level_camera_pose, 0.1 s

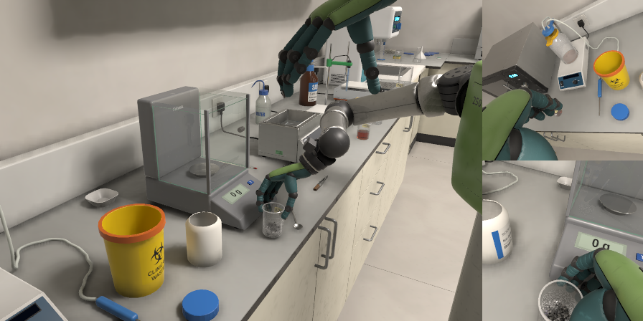R 80 478 839, -24 89 -38, -84 1 54, 48, tips 15 15 124, 21 77 125, 4 78 125, -12 71 122, -28 88 110. L 119 102 512, 0 100 0, 100 0 1, 96, tips 15 12 123, 21 -106 124, 4 -106 125, -13 -107 122, -28 -104 102. Camera 1448, 0 38 92, 100 0 0
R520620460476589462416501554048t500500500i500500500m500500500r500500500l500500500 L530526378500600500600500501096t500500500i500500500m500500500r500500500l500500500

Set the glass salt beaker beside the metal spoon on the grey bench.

R520620460476589462416501555033t502528494i499482496m501488497l500501500
